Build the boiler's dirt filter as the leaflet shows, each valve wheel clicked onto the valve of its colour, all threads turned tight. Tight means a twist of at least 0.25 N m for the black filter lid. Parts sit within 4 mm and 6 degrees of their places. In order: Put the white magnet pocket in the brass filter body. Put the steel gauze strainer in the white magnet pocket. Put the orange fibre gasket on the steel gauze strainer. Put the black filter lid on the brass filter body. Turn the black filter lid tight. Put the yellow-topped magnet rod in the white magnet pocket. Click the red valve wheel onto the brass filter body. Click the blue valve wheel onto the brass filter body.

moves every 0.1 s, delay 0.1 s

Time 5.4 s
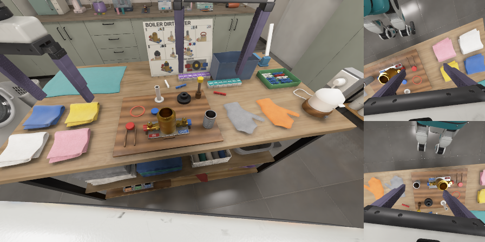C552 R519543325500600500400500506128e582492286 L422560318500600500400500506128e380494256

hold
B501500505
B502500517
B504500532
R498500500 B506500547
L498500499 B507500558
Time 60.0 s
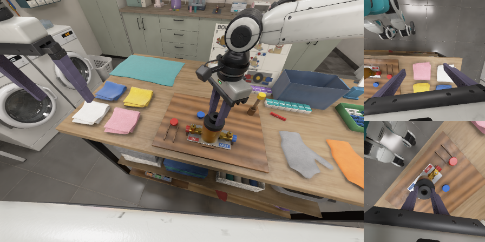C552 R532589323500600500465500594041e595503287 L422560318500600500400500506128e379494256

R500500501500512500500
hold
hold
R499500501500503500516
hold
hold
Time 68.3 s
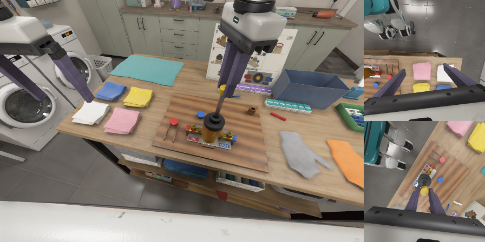C552 R532558323500600500480500598029e594490280 L422560318500600500400500506128e379494256

R500529500e502507504
R500534500
R500534499
R500531500
R500526500
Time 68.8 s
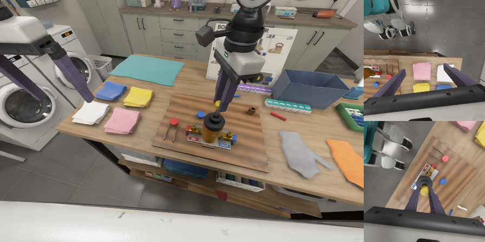C552 R532574323500600500480500598029e595495283 L422560318500600500400500506128e380494256

R500519499
R500512500500500500515
R500505500
hold
R500500500
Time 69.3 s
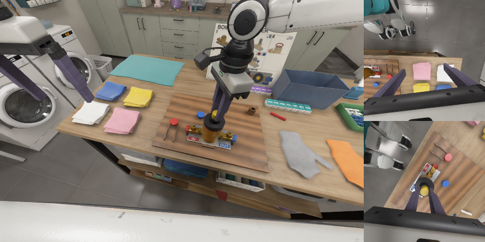C552 R532584323500600500480500598033e595499286 L422560318500600500400500506128e379494256

hold
hold
R500493500
R499485500500500500516
R496480502e495489496
R490479504
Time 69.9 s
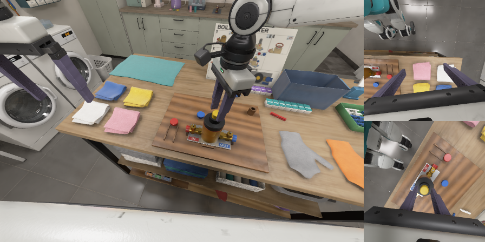C552 R532580324500600500480500598044e595498285 L422560318500600500400500506128e379494256

R477489510
R465502516
R459514518
R458521518
R461526517e460516516
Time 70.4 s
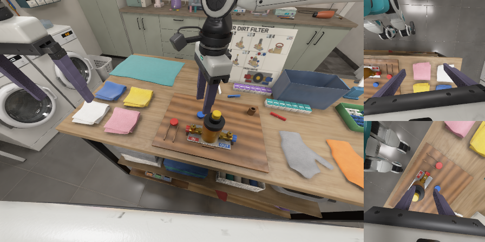C552 R518578330500600499480501598060e580498291 L422560318500600500400500506128e380494256

R463531516e461518513
R466536515
R471539513
R478541511
R484541508
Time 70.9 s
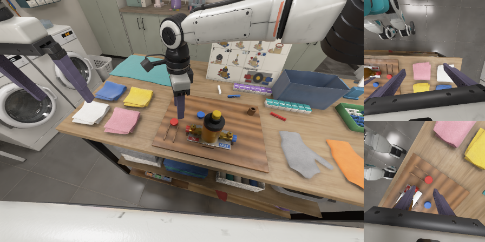C552 R498595338501600499480501598060e559511298 L422560318500600500400500506128e380494256

R491532505
R497520502
R500510500
R500503500
hold
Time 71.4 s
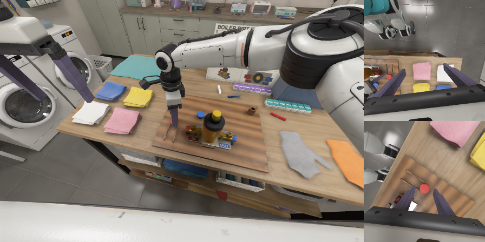C552 R493610340500600499480501598060e553521301 L422560318500600500400500506128e379494256

hold
R500506500e498499499
R500512500
R500514500
R500512500
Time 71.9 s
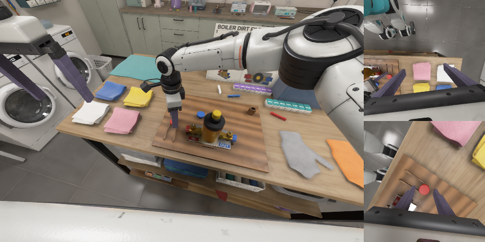C552 R493613340500600500480500598060e552521300 L422559318500600500400500506128e380494256

R500507500
hold
hold
R501500500501500500466
hold
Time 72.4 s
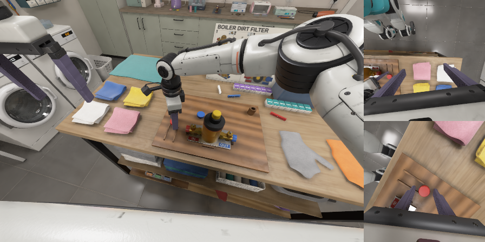C552 R493616340500600500480500598060e552523301 L422559318500600500400500506128e380494256

R500500500500500500500
hold
hold
hold
hold
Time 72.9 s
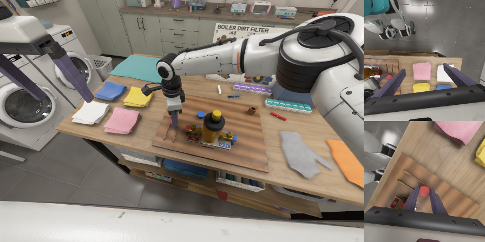C552 R493616340500600500480500598036e552523301 L422559318500600500400500506128e380494256

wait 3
R500492500
R502483499
R509471495
R517463490
R526463485e532469493
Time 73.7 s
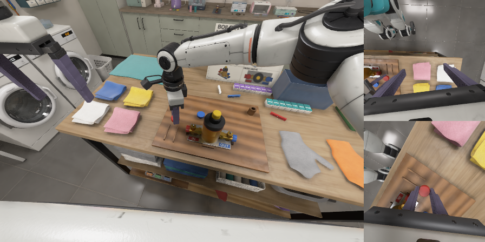C552 R496606339500600501480499598036e556518300 L422560318501600500400501506128e380494256

R532468480e537470490
R535479479e537477489
R532492480e533486490
R521504487
R510510494
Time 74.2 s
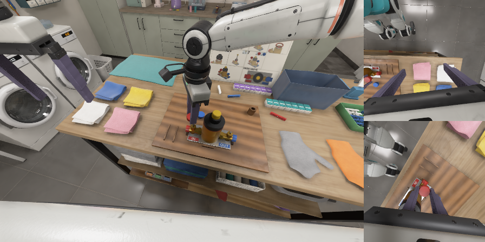C552 R513595329500600501480499598036e575504295 L422560318501600500400501506128e379495256

R504509498
hold
hold
hold
R499503500
R500507500
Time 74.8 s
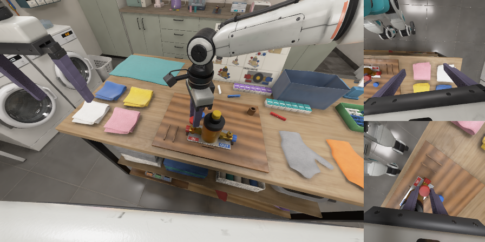C552 R514597328500600500480500598036e577505295 L422560318500600500400500506128e379494256

R500510500
R500512500
R500512500
R500512500
R500512500
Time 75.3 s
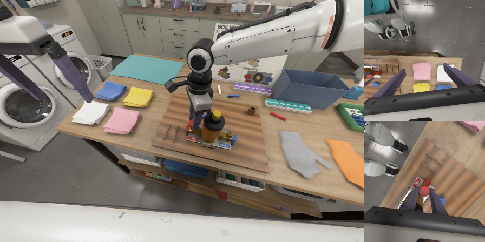C552 R514603328500600500480500598036e577508296 L422560318500600500400500506128e380494256

R500515500
R500515500
hold
R500510500
R500506500
R500502500
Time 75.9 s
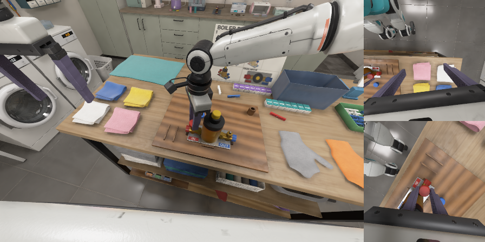C552 R514603328500600501480499598036e577508297 L422560318500600501400500506128e379495257

R500498500
R500497500
hold
hold
R500497500500500500513
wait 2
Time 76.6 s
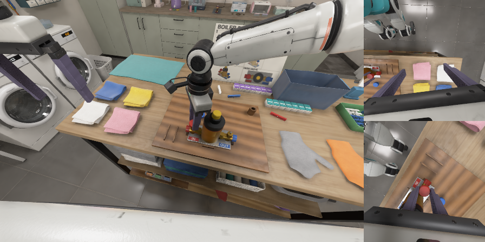C552 R514603328500600500480500598036e577508296 L422559318500600500400500506128e380494256

hold
hold
hold
hold
hold
hold
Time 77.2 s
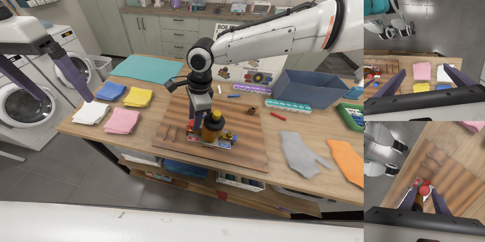C552 R514602328500600500480500598049e577508296 L422560318500600500400500506128e380494256

R500494500e499494498
R499486501500500500511
R494480506
R491479514
R494486527
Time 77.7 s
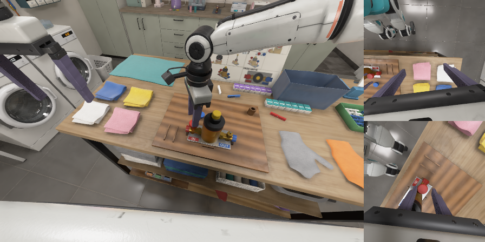C552 R513595330500600501480499598053e576505295 L422560318500600500400500506128e379494256

R502495539
R513509541
R520522536e497521507
R524531525e503519505
R524534514e509518504
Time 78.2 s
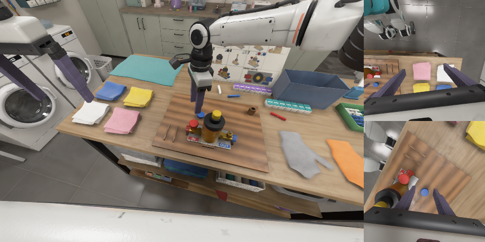C552 R518599349500600500480500598060e571513299 L422560318500600500400500506128e379494256

R519528506e510513502
R511518500
R505509499
hold
hold
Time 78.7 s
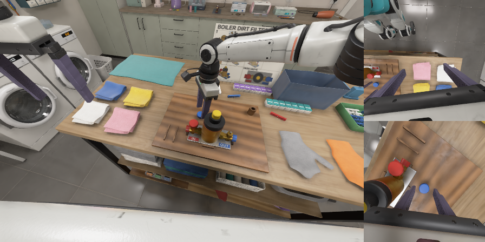C552 R525610351500600500480500598060e575519300 L422560318500600500400500506128e380494256

hold
R500506499
R500512499
R500514500
R500512500
R500507500
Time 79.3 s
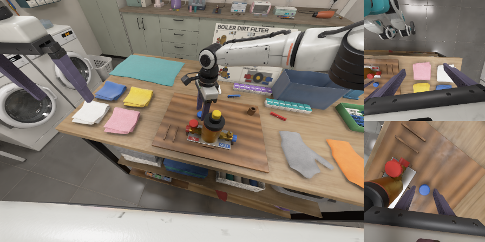C552 R525614351500600500480500598060e574521300 L422560318500600500400500506128e380494256

hold
hold
R500500500500500500466
hold
hold
hold
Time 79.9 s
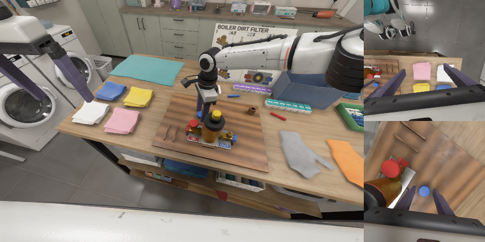C552 R525616351500600500480500598047e574523300 L422560318500600500400500506128e380494256

hold
hold
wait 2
R501493501
R504487502
R517484505
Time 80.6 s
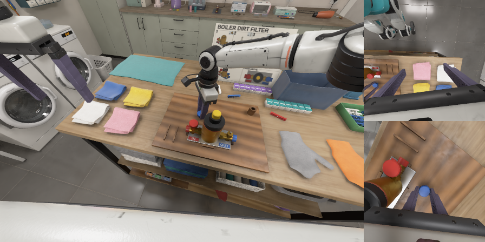C552 R525614351500600501480500598036e575522300 L422560318500600500400500506128e380494256

R531482507
R539478499e530484489
R541476487e536477483
R539475475
R534477467
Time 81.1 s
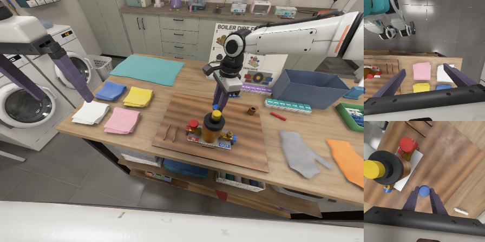C552 R544602349500600501480499598036e588514295 L422560318501600500400501506128e380494256

R527481460
R519485454
R506494453e523488477
R495503456e512491486
R490507468e503496495
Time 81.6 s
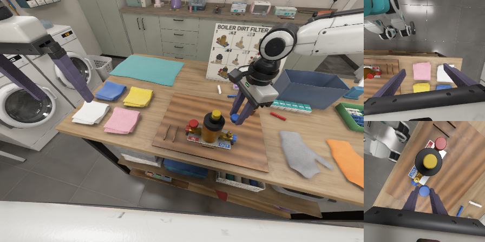C552 R554595326500600502480498598036e608505280 L422559318501600500400501506128e379494256

R489507483e498499501
R493505493e497500503
hold
hold
hold
R500504500
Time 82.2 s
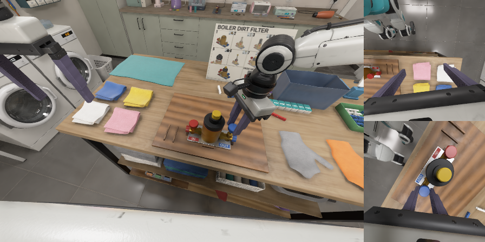C552 R550598319500600500480500598036e608504279 L422560318500600500400500506128e379494256

R500507500
R500510500
R500512500
R500512500
R500512500
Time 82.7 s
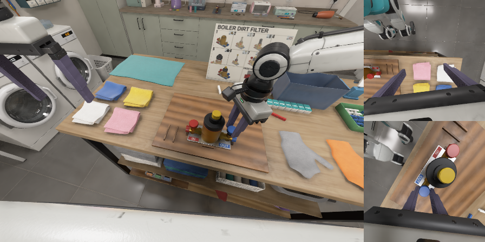C552 R550602319500600500480500598036e608506280 L422560318500600500400500506128e379494256

R500511500
R500515500
hold
hold
R500510499
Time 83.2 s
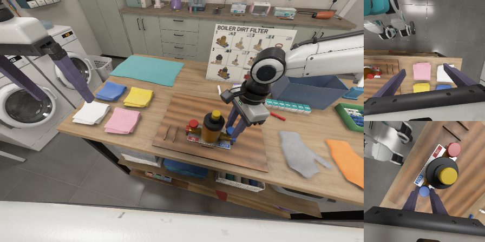C552 R550603320500600501480499598036e608507282 L422560318500600501400500506128e380495257

R500506499
R500502499
R500498500
R500497500
hold
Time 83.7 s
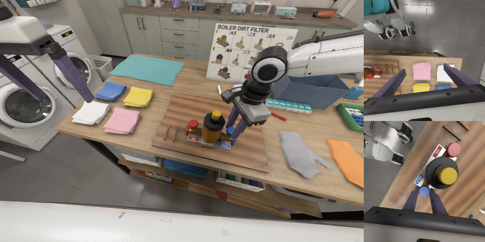C552 R550603319500600501480500598036e608507280 L422560318500600500400500506128e379494256

hold
R500497500500500500513
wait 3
R500498499
hold
hold
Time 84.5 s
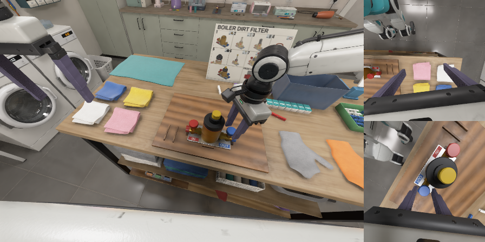C552 R550602319500600501480499598049e609507280 L422560318500600500400500506128e380494256

hold
R500493500
R501485500500500500540e500491495
R507476499500500500540
R515469498499500500540
R524465497499500500540
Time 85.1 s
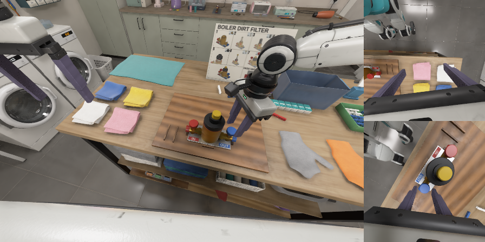C552 R552596319500600501480499598060e610504278 L422560318501600500400501506128e380494256

R532463496500500500540
R536464495500500500539
R538466495e519497471
R538469496e516498473
R536474496
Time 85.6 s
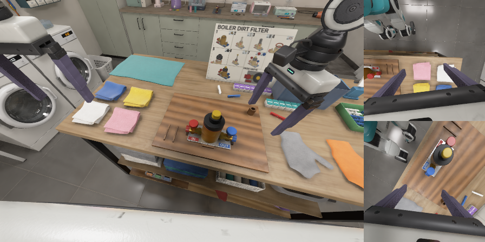C552 R569576317499600501480499598127e621501262 L422560318501600500400501506128e379494256

R528486497
R517496498
R508501499
hold
hold
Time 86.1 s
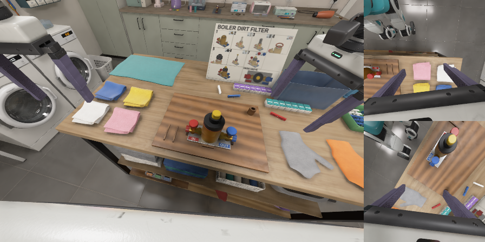C552 R582569315499600500480500598128e627503254 L422560318501600500400500506128e379494256

hold
hold
hold
hold
hold
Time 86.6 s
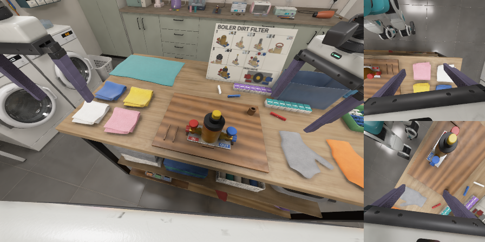C552 R582569315500600500480500598128e627503255 L422560318500600500400500506128e380494256

hold
hold
hold
hold
hold
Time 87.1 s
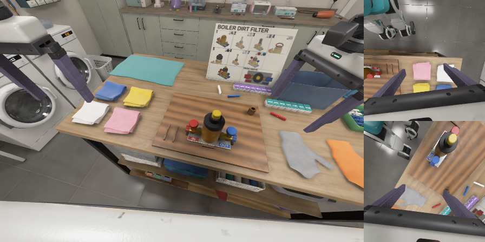C552 R582569315500600500480500598128e627503255 L422560318500600500400500506128e380494256

done
